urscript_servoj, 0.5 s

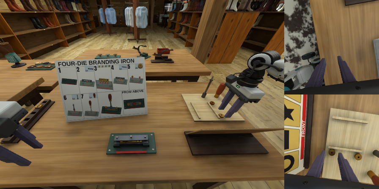R joints 89 77 -85 92 -90 95 -65, 434 -478 53, 0 0 -100, 99 -16 0, 40. L joints 110 75 -97 128 101 -96 -45, 340 310 98, 0 0 -100, 99 -13 0, 38. Torso joints 243. Base. Head -9 39. Camera 154 -13 443, 77 -12 -63, -15 -99 0
servoj([1.5547, 1.3385, -1.4768, 1.6093, -1.5715, 1.6495, -1.1411]) # right
rq_move(175) # right
servoj([1.9223, 1.3093, -1.7000, 2.2276, 1.7684, -1.6798, -0.7816]) # left
rq_move(179) # left
set_torso([0.243])
set_base([0.000, 0.000, 0.0000])
set_head([-0.1553, 0.6804])

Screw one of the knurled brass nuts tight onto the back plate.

servoj([1.4979, 1.3347, -1.4983, 1.6117, -1.5899, 1.5755, -1.1353]) # right
rq_move(233) # right
set_base([0.000, 0.000, -0.0001])
